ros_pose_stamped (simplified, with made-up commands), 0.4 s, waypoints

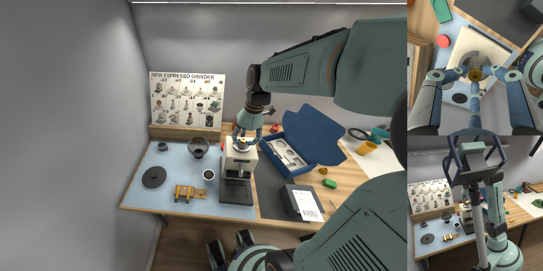R 357 -74 1056, 1 0 -100, -91 42 -1, 32, tips 0 -24 147, 21 12 146, -21 12 147. Base. Camera 52 187 1463, 66 -20 -72, -29 -96 0
pose: {position: {x: 0.3574, y: -0.0743, z: 1.0559}, orientation: {x: -0.540, y: 0.842, z: -0.003, w: 0.003}}
gripper: {position: 0.0323}
thumb: {thumb_x: 0.0000, thumb_y: -0.0242, thumb_z: 0.1467}
index: {index_x: 0.0211, index_y: 0.0123, index_z: 0.1462}
middle: {middle_x: -0.0206, middle_y: 0.0119, middle_z: 0.1466}
base: {forward: 0.0000, left: 0.0000, turn_left: 0.000}

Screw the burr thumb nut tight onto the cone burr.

pose: {position: {x: 0.3574, y: -0.0744, z: 1.0559}, orientation: {x: -0.535, y: 0.845, z: -0.002, w: 0.002}}
gripper: {position: 0.0258}
thumb: {thumb_x: 0.0000, thumb_y: -0.0192, thumb_z: 0.1467}
index: {index_x: 0.0171, index_y: 0.0103, index_z: 0.1462}
middle: {middle_x: -0.0166, middle_y: 0.0099, middle_z: 0.1466}
base: {forward: -0.0001, left: -0.0002, turn_left: 0.000}
